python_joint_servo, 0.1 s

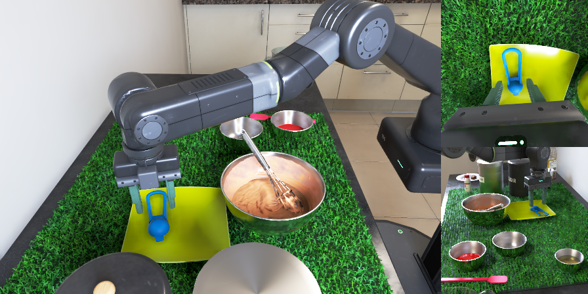R joints -29 76 18 0 87 -76, 757 317 63, 0 0 -100, -96 -27 1, 52. Torso joints 449. Camera 588 759 509, 7 -82 -57, -100 -7 -2
arm.servo_j([-0.512, 1.327, 0.308, -0.001, 1.510, -1.333])
arm.gripper.move(0.052)
torso.move(0.449)

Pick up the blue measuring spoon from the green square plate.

arm.servo_j([-0.512, 1.348, 0.315, -0.001, 1.480, -1.331])
